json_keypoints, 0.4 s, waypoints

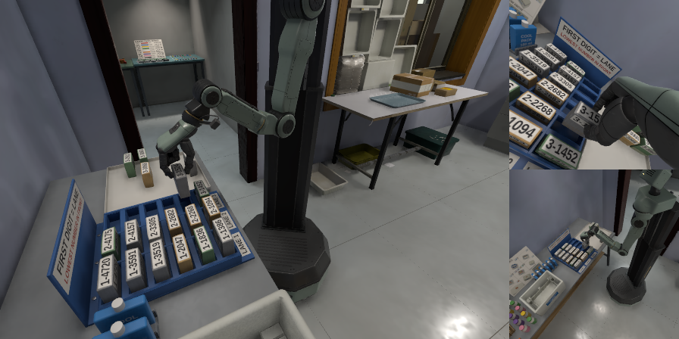R 427 -357 162, -1 -2 -100, 55 -84 1, 16, tips 20 32 148, 21 80 150, 8 54 75, -13 52 68. Base. Camera 1047 -25 587, -84 -12 -54, -13 99 -1
{"arm": {"points": [427.7, -354.8, 281.9, 417.3, -341.9, 161.8, 436.8, -371.8, 162.2], "thumb": [19.6, 32.0, 148.0], "index": [20.6, 79.5, 149.8], "middle": [8.5, 54.2, 75.5], "ring": [-13.4, 52.1, 67.6]}, "base": [0.0, 0.0, 0.000]}

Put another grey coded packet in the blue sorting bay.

{"arm": {"points": [434.9, -346.9, 258.6, 429.4, -340.0, 138.5, 440.4, -356.8, 138.7], "thumb": [20.7, 45.4, 145.0], "index": [22.7, 66.1, 146.2], "middle": [8.5, 53.8, 75.7]}, "base": [0.1, 0.1, 0.001]}
